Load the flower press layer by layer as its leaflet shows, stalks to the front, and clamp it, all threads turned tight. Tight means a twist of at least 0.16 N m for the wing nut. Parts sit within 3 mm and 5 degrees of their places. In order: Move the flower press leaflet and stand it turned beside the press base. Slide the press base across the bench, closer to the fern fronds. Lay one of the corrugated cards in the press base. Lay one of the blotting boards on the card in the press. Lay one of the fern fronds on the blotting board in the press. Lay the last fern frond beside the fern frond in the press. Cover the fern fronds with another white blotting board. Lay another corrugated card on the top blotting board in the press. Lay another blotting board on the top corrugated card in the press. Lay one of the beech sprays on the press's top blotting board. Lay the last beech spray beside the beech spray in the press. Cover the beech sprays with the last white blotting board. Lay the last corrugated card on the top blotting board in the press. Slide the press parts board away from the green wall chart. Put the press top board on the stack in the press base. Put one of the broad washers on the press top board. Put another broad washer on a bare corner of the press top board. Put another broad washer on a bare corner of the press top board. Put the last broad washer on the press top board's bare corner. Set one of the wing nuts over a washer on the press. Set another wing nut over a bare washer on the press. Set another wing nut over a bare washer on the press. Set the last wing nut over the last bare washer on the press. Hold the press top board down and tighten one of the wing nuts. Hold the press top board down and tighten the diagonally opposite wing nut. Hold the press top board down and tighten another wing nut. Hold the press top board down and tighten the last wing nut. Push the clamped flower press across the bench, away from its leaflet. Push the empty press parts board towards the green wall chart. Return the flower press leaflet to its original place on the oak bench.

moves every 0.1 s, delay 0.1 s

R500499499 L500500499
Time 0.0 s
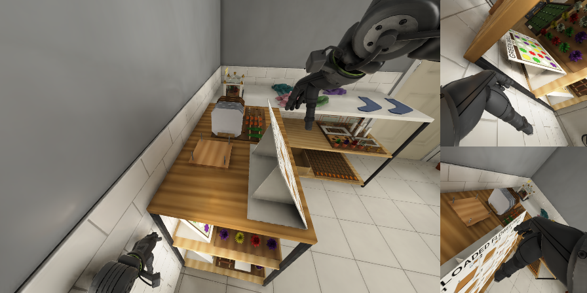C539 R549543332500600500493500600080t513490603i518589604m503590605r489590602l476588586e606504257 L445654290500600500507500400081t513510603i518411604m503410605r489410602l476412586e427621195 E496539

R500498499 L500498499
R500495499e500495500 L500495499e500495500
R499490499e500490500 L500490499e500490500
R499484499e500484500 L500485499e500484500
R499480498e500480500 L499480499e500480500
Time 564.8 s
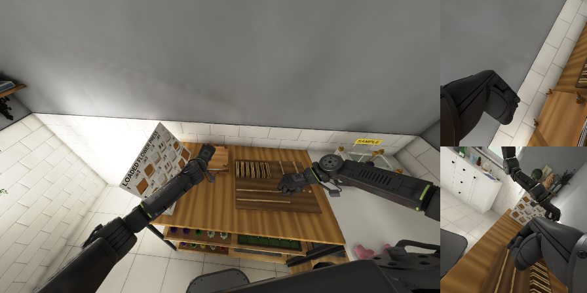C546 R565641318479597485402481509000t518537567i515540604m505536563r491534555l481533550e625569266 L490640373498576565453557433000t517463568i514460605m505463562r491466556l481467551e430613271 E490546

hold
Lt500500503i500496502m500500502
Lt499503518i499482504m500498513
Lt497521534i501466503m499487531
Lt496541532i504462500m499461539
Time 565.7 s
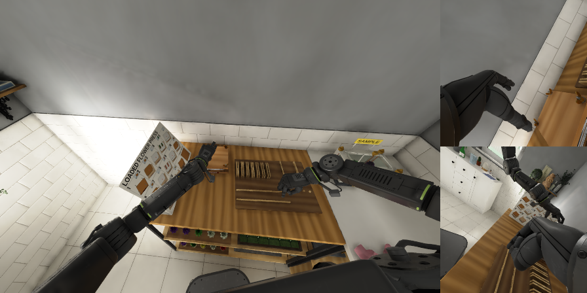C546 R565641318480597485402481509000t518537567i515540604m505536563r491534555l481533550e625569266 L490639373498576565453557433081t513508604i519412605m505415606r491466556l482467550e430613271 E490546

hold
Lt500498501i500501501m501500500
L488490499t500492501i500507501m500507500
L472477499t500488501i500512501m500512500
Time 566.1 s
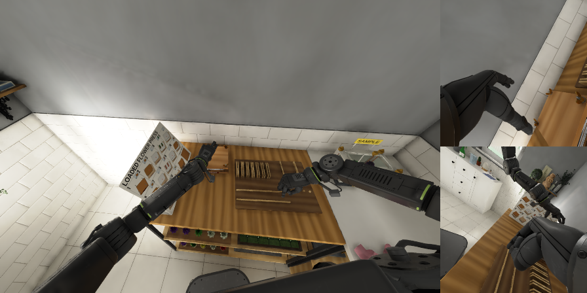C546 R565641318479597485402481509000t518537567i515540604m505536563r491534555l481533550e624569266 L489639373498576565453557433081t512508604i520414605m506413605r491466556l482467550e429613271 E490546

L456463499t500489501i500513501m500512500
L445455499i500512500m500512500
L440451499t500496499i500511500m500512500
L438449499t500497498i500510500m500512500
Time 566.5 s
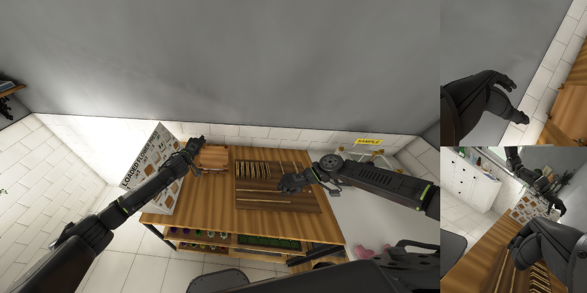C546 R565640318479597485402481509000t518537567i515540604m505536563r491534555l481533550e625569266 L471624373498576565453557433054t512496605i520430606m505429605r491466556l482467550e412604271 E490546

L438449499t500494499i500510500m500511500e448453495
L438449499t500490500i500505500m500505500
L438449499t500489500i500504500m500504500
L438449499t500497499i500504499m500503499
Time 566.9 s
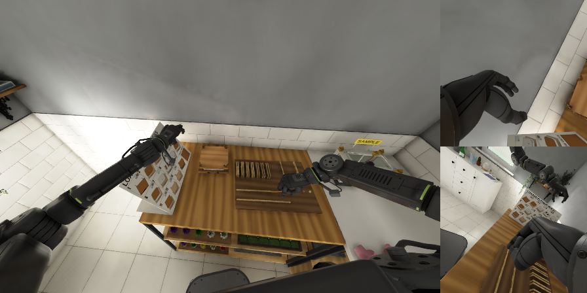C546 R565641318479597485402481509000t518537567i515540604m505536563r491534555l481533550e625569266 L450607373498576565453557433036t512487605i520438606m505438605r491466556l482467550e394588268 E490546

L442451499t500501500i500501500m500501500
L448457499t500497500
L463469499t501492499i500502499m500503499r500500499
L480483499t500499500i500499500m500499500r501500500
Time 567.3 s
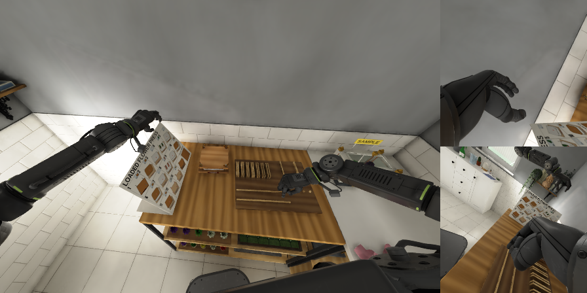C546 R565641318480597485402481509000t518537567i515540604m505536563r491534555l481533550e625569266 L431592373498576565453557433031t513483604i520440605m505440605r491466555l482467550e385572263 E490546

Lt500499500i500499500m500499500
hold
hold
Lr499500500
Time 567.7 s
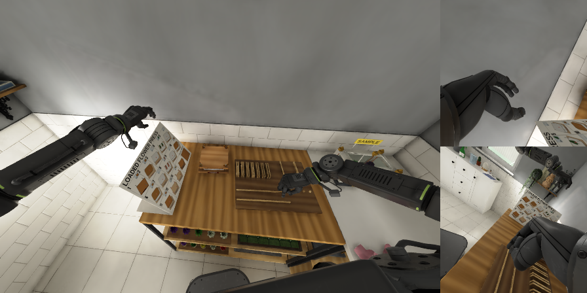C546 R565641318480597485402481509000t518537567i515540604m505536563r491534555l481533550e625569266 L429590373498576565453557433031t513482604i520439605m505439605r492466555l482467550e384571262 E490546

hold
hold
L501500498
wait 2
L500499498
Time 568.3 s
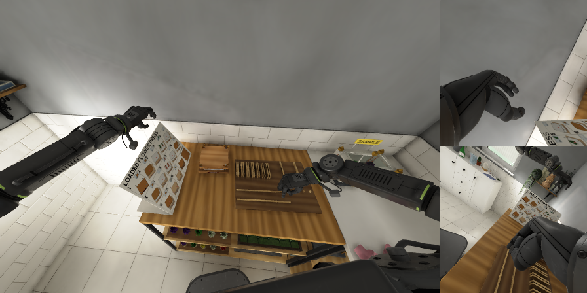C546 R565641318480597485402481509000t518537567i515540604m505536563r491534555l481533550e625569266 L430590373498576565453557433031t513482604i520439605m505439605r491466555l482467550e384571263 E490546

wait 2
L499500499
L495505502495496495500
L487515507485487485500e504492510
L476527512472475473500e508488517
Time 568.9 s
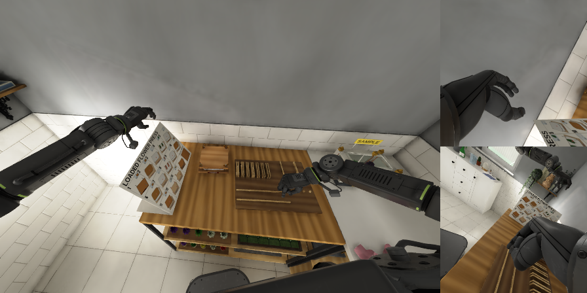C546 R565641318480597485402481509000t518537567i515540604m505536563r491534555l481533550e625569266 L428593374500580560460555426031t513482604i520439605m505439605r491466555l482467550e385570264 E490546

L466536513461461461500e513481526
L459536510454447453500e517476529
L456527503453435449500e520471532
L458511497455428451500e523467531
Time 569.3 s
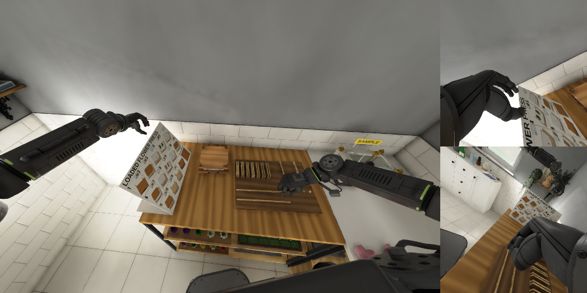C546 R565641318480597485402481509000t518537567i515540604m505536563r491534555l481533550e625569266 L416606376528594519533510406031t513482604i520439605m505439605r491466555l482467550e390563273 E490546

Re499501502 L463493491460427457500e524463529
L470478489467432464500e524463525
L478470489475443473500e521468520
L486473492483459482500e517478513
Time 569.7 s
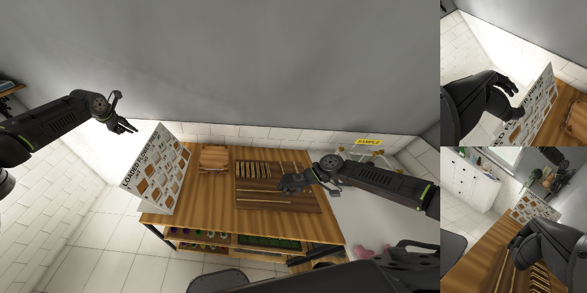C546 R565640318480597485402481509000t518537567i515540604m505536563r491534555l481533550e625569266 L405601374558579518580449468031t513482604i520439605m505439605r491466555l482467550e397550281 E490546

L493482494490477490500e512487510
Le507495505
hold
hold
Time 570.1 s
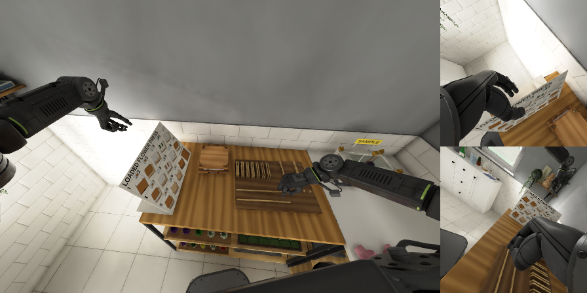C546 R565641318480597485402481509000t518537567i515540604m505536563r491534555l481533550e625569266 L404597373561576524579440489031t513482604i520439605m505439605r491466555l482467550e399547283 E490546

hold
L500507498
L501516498
L502529498500499500500
L502539498
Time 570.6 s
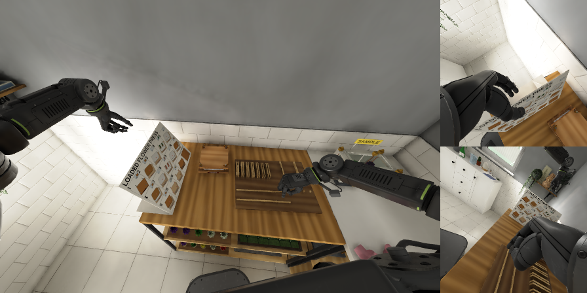C546 R565641318480597485402481509000t518537567i515540604m505536563r491534555l481533550e625569266 L404600373560576523580440489031t513482604i520439605m505439605r491466555l482467550e399549283 E490546

L502545497
L502547497
L503544497
L504540497
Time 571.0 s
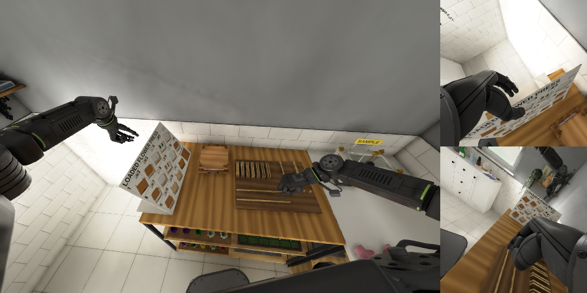C546 R565641318480597485402481509000t518537567i515540604m505536563r491534555l481533550e625569266 L405616373560576524579440490031t513482604i520439605m505439605r491466555l482467550e400558284 E490546

L506532497
L508524497e506509504
L509519497
L509516497
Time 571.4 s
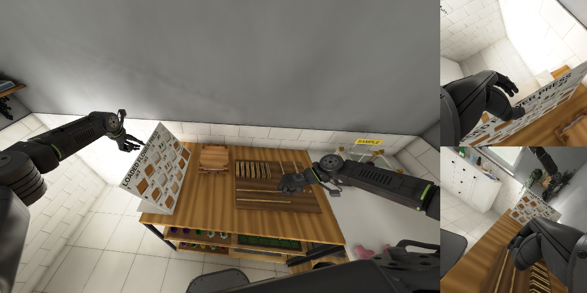C546 R565641318480597485402481509000t518537567i515540604m505536563r491534555l481533550e625569266 L407628372560576524579440489031t513482604i520439605m505439605r491466555l482467550e401562285 E490546

L508513497
L506510497
L503506498
hold
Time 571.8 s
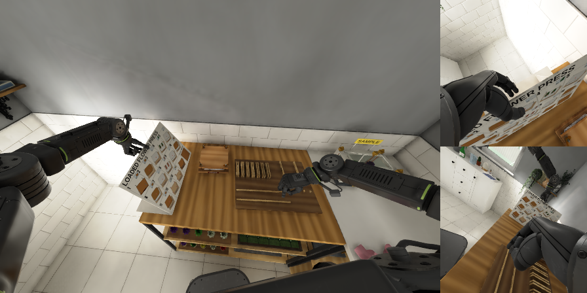C546 R565640318480597485402481509000t518537567i515540604m505536563r491534555l481533550e625569266 L410633372560576524580440490031t513482604i520439605m505439605r491466555l482467550e402563285 E490546

hold
hold
Lt500498500i500503500m500502500
Lt500495500i500505500m500505500
Li500505500
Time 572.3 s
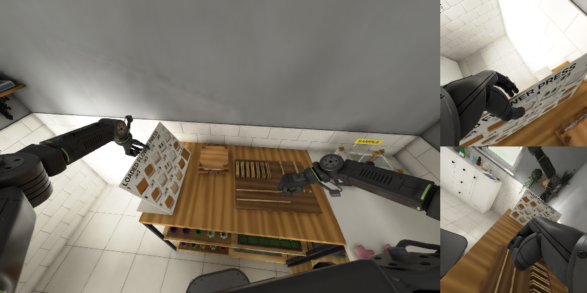C546 R565640318480597485402481509000t518537567i515540604m505536563r491534555l481533550e625569266 L410633372560576524580440490027t513480604i520442605m505441605r491466555l482467550e402564285 E490546

Lt500496500i500505500m500505500
Lt500496500i500505500m500505500
Lt500496500i500505500m500505500
Lt500496500i500505500m500505500
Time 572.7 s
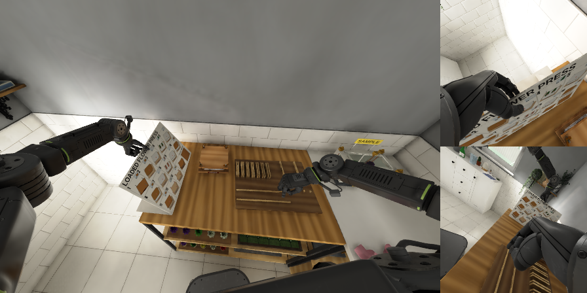C546 R565640318480597485402481509000t518537567i515540604m505536563r491534555l481533550e625569266 L410633372560576524580440490015t513475604i520448605m505447605r491466555l482467550e402564285 E490546

Lt500496500i500505500m500505500
Lt500496500i500505500m500505500
Lt500496500i500506500m500505500
Lt500496500i500506500m500505500
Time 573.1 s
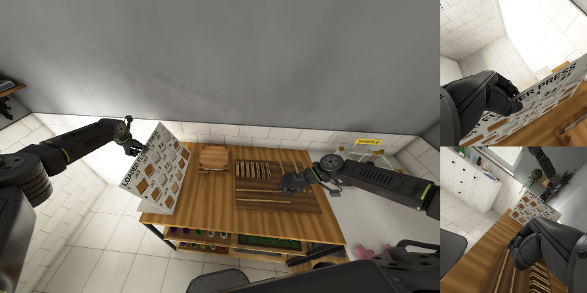C546 R565640318480597485402481509000t518537567i515540604m505536563r491534555l481533550e625569266 L410633372560576524580440490005t513471604i520454606m505453605r491466555l482467550e402564285 E490546

Lt500496500m500505500
Lt499496500i500501499
Lt500494498i499505498m500503498
Lt502482492i497510496m499508495r500500498l500499499
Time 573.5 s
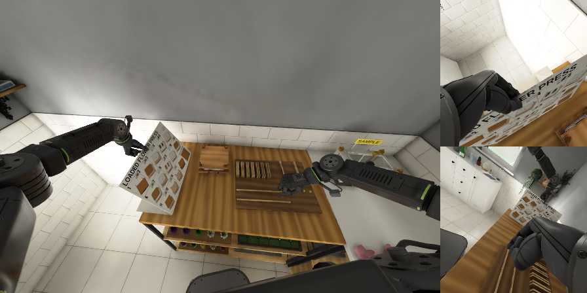C546 R565640318480597485402481509000t518537567i515540604m505536563r491534555l481533550e625569266 L410633372560576524580440490000t513469605i520457606m506456606r491466555l482467550e402564285 E490546

Lt504471484i496514493m498512491l501500498
Lt504468482i496514493m498513492r500500497l501500498
Lt504468483i496516492l501500498
Li496517492m497514493r500500498l501500498
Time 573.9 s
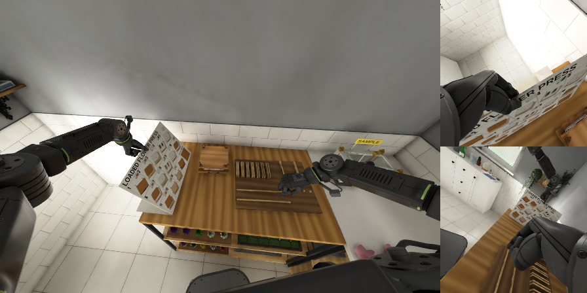C546 R565640318480597485402481509000t518537567i515540604m505536563r491534555l481533550e625569266 L410633372560576524580440490000t513467604i519457606m506457604r491466552l483467547e402564285 E490546

Lr500500498l500500498
L500498498m498514492r500500498l500500498
hold
Lr500500498l500499498
hold
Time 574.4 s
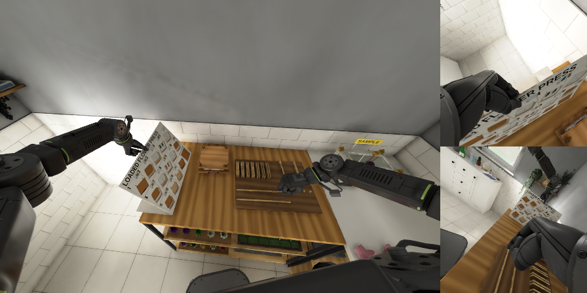C546 R565640318480597485402481509000t518537567i515540604m505536563r491534555l481533550e625569266 L410633372560576524580440490000t513467604i520458606m504458605r492467550l482467545e402563285 E490546

hold
L503496498500500502500i495516492r500499498l500499499
L508494497501500504500
L514490497501500506500
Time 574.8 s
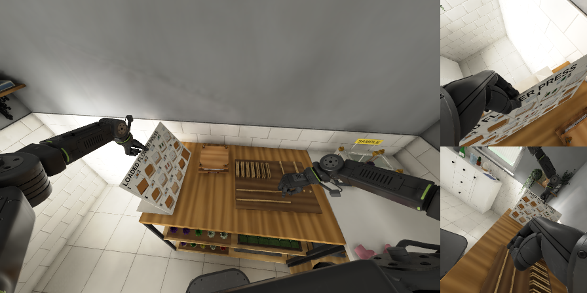C546 R565640318480597485402481509000t518537567i515540604m505536563r491534555l481533550e625569266 L411632372558578524581442490000t513467604i520458606m504458605r492466548l482465543e402562285 E490546

L518489496501500507500
L521488496501500508500
L522488496501500509500r500499499
L523488496501500509500
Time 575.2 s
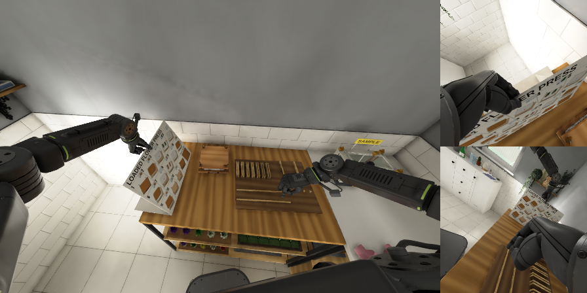C546 R565640318480597485402481509000t518537567i515540604m505536563r491534555l481533550e625569266 L418629371550583525587451489000t512468604i520458606m504458605r492465547l482465543e402558285 E490546

L523489496501500509500
Re499502501 L523490497501500509500e514488510
L523491497500500509500
L519491497500500507500
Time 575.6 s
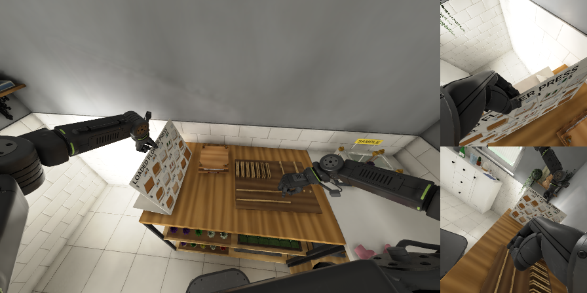C546 R565641318480597485402481509000t518537567i515540604m505536563r491534555l481533550e625569266 L426626370540588526592462489000t512468604i520458605m504458605r492465547l482465543e405554288 E490546

L514489496500500506500
L508487497
L503486498
L500488498
